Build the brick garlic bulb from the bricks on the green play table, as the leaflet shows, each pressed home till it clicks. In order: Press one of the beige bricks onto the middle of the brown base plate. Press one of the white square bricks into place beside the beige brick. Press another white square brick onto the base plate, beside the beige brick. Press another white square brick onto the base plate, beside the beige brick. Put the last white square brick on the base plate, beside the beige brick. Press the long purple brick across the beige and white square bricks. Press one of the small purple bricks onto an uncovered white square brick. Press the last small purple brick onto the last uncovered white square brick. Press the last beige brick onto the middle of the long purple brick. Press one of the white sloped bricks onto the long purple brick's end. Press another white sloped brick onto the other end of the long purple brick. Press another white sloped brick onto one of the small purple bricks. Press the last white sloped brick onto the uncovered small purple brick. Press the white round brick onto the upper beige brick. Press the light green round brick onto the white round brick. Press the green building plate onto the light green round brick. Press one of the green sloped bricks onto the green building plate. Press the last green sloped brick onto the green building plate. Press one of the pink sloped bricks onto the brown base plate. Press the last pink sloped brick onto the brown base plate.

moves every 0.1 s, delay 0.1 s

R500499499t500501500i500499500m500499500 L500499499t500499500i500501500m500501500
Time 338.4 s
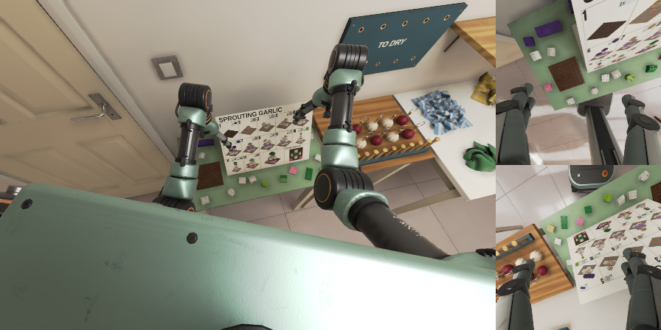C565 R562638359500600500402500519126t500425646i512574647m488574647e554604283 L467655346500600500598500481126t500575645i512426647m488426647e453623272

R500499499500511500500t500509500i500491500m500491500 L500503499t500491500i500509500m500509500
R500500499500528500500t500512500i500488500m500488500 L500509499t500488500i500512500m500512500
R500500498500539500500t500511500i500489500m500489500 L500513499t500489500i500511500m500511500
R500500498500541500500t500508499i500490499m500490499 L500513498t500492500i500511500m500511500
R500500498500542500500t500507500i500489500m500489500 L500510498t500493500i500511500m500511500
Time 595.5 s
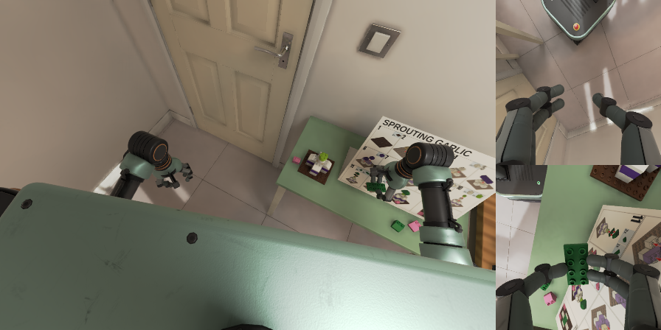C565 R616668311502600500514500599025t500477630i512519631m488519631e601616233 L438665314500600500414500448041t500530646i512471647m488472646e408618241

R449490541500519501500
R450491541500517500500
R453494538500514500500
R457497534500510500500
R467501526500506500500
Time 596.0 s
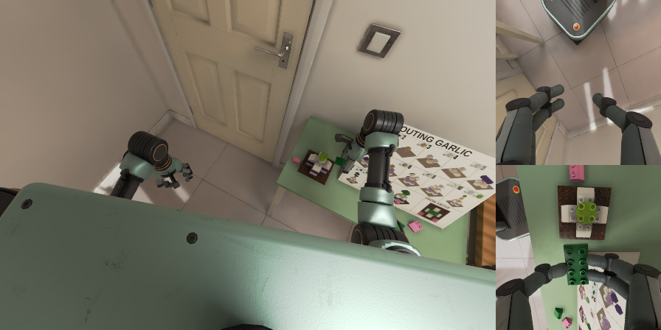C565 R590663333500600500546500589025t500477630i512519631m488519631e574621257 L438665314500600500414500448041t500530646i512471647m488472646e408618241

R476506519
R485507512
R494504504
hold
hold
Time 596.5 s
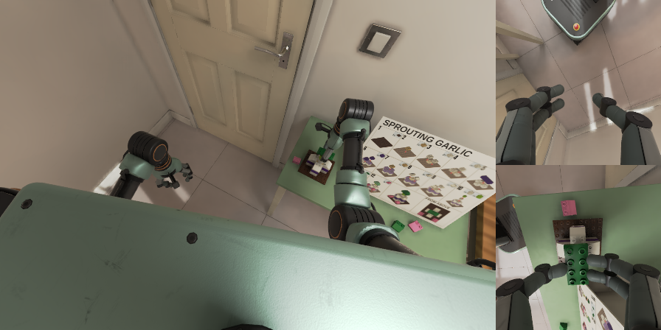C565 R578666343500600499551501586025t500477630i512519631m488519631e564618265 L438665314500600500414500448041t500530646i512471647m488472646e408618241

hold
hold
hold
R501500499
R502500499
hold
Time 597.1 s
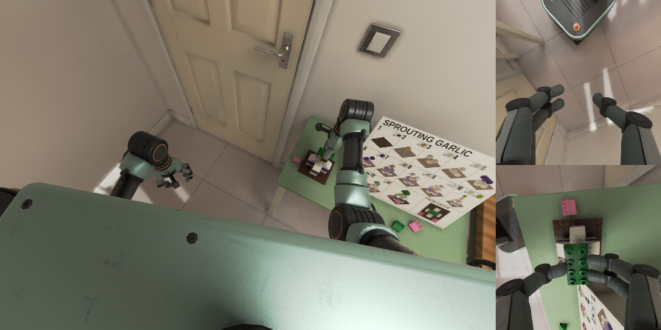C565 R578666342500600499551500586025t500477630i512519631m488519631e564618265 L438665314500600500414500448041t500530646i512471647m488472646e408618241

hold
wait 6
R500503500501501500500
R499506500501501501500
R499506499
R500504499
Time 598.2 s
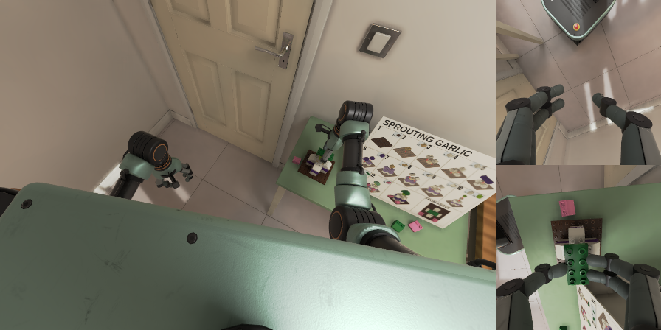C565 R578668343500600500552500586025t500477630i512519631m488519631e564618265 L438665314500600500414500448041t500530646i512471647m488472646e408618241

R501503499
R501502499
R500501499
hold
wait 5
R499500499
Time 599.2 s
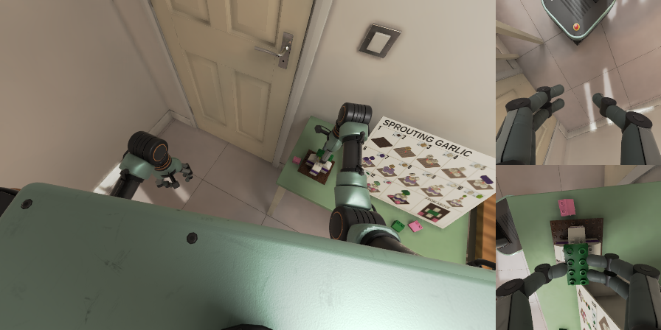C565 R578669343500600500552500586025t500477630i512519631m488519631e565618265 L438665314500600500414500448041t500530646i512471647m488472646e408618241

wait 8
Rt500506497i500495498m500495498
Rt500501500i500499500m500499500
Rt500499500i500501500m500501500
Rt500497500i500503500m500503500
Rt500495500i500505500m500505500
Rt500493500i500509500m500509500
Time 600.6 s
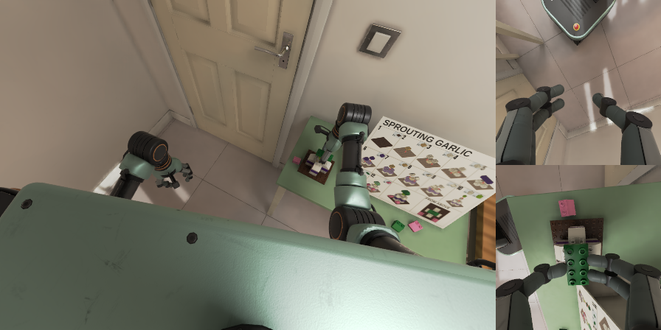C565 R578670343500600500552500586028t500475630i512520631m488520631e564618265 L438665314500600500414500448041t500530646i512471647m488472646e408618241

Ri500508500m500508500
hold
Rt500499499
hold
R500496499
R500490499
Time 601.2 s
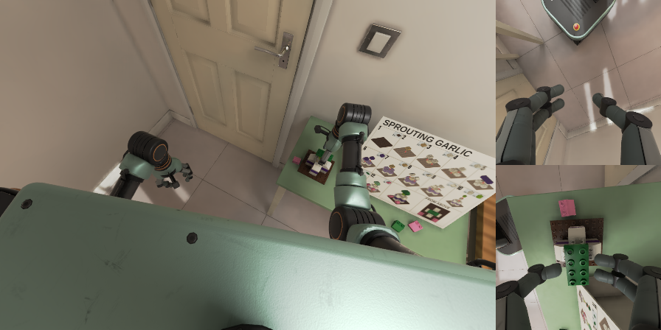C565 R578670343500600500552500586042t500469629i512529631m488529631e564618264 L438665314500600500414500448041t500530646i512471647m488472646e408618241

R500488498
R499490497
R497495493
R494496487
R493498485
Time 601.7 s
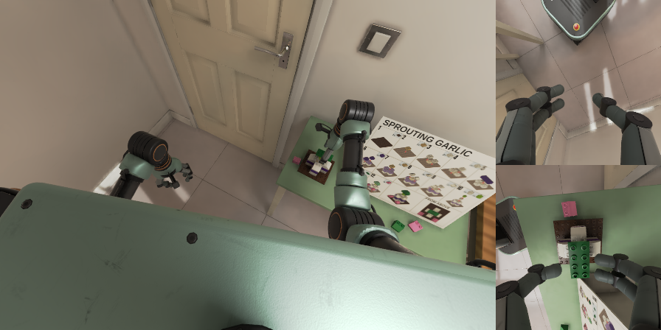C565 R577666342500600500552500586042t500469629i512529631m488529631e564619264 L438665314500600500414500448041t500530646i512471647m488472646e408618241

R494500488500500499500
R497503493
R499506497
R501507499
R501507499
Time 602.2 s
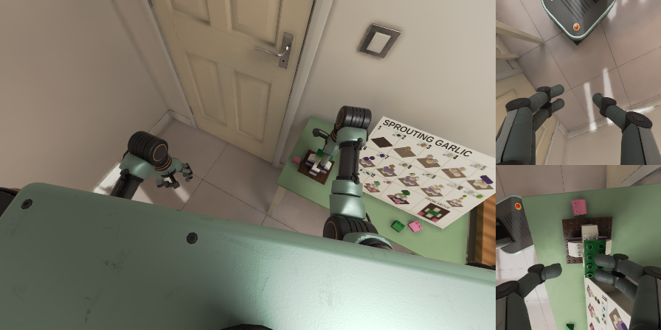C565 R575667337500600500552500586042t500469629i512529631m488529631e561621260 L438665314500600500414500448041t500530646i512471647m488472646e408618241

R500507499
R500509498
R500511498
Rm500501501
hold
